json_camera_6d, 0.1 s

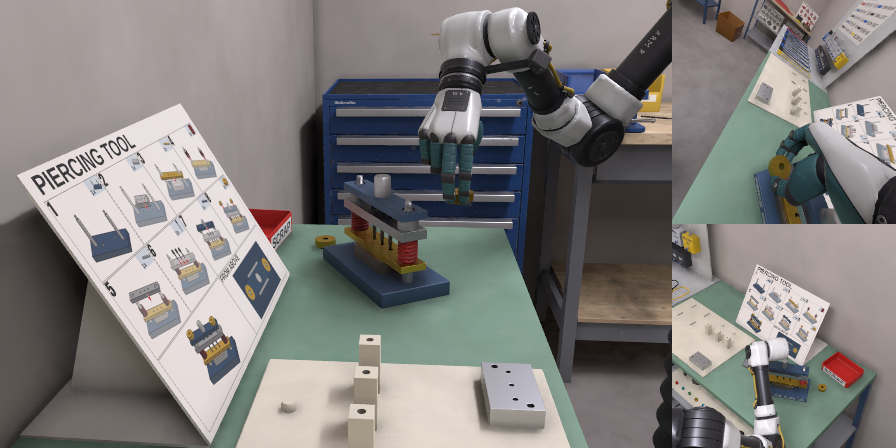R 171 -45 933, 1 95 31, -34 30 -89, 26, tips 15 26 124, 24 68 125, 6 66 125, -10 41 57, -22 41 52. Base. Camera 1263, -2 -95 -31
{"arm": {"position": [0.171, -0.045, 0.933], "rotation": [0.942, 0.092, -0.324, -0.336, 0.297, -0.894], "gripper": 0.026, "thumb": [0.015, 0.026, 0.124], "index": [0.024, 0.068, 0.125], "middle": [0.006, 0.066, 0.125], "ring": [-0.010, 0.041, 0.057], "little": [-0.022, 0.041, 0.052]}, "base": [0.000, 0.000, 0.000]}

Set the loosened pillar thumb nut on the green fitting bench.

{"arm": {"position": [0.198, -0.007, 0.949], "rotation": [0.962, 0.066, -0.263, -0.271, 0.309, -0.912], "gripper": 0.012, "thumb": [0.017, 0.047, 0.117], "index": [0.022, 0.056, 0.122], "middle": [0.006, 0.055, 0.120], "ring": [-0.010, 0.041, 0.057], "little": [-0.021, 0.041, 0.051]}, "base": [0.000, 0.000, 0.000]}
